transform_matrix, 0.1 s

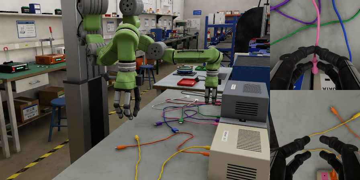R 358 -439 191, 0 0 -100, 0 100 0, 18, tips 18 -17 147, 18 17 147, -18 17 147, -18 -17 147. L 546 206 66, 1 0 -100, -1 100 0, 0, tips 18 4 146, 18 -5 146, -18 -10 145, -18 11 145. Base. Camera 723 -1170 487, -40 88 -25, 91 41 -2
right matrix: -1.000 -0.003 -0.001 0.358 -0.003 1.000 -0.004 -0.439 0.001 -0.004 -1.000 0.191; gripper: 0.018; thumb: 0.018 -0.017 0.147; index: 0.018 0.017 0.147; middle: -0.018 0.017 0.147; ring: -0.018 -0.017 0.147
left matrix: -1.000 -0.014 0.006 0.546 -0.014 1.000 -0.002 0.206 -0.006 -0.002 -1.000 0.066; gripper: 0.000; thumb: 0.018 0.004 0.146; index: 0.018 -0.005 0.146; middle: -0.018 -0.010 0.145; ring: -0.018 0.011 0.145
base: 0.000 0.000 0.000

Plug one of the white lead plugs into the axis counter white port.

right matrix: -1.000 -0.003 -0.001 0.359 -0.003 1.000 -0.005 -0.438 0.001 -0.005 -1.000 0.191; thumb: 0.019 -0.017 0.147; index: 0.018 0.018 0.147
left matrix: -1.000 -0.014 0.001 0.547 -0.014 1.000 -0.003 0.206 -0.001 -0.003 -1.000 0.069; thumb: 0.018 -0.027 0.125; index: 0.018 0.036 0.113; middle: -0.018 0.029 0.117; ring: -0.018 -0.029 0.118
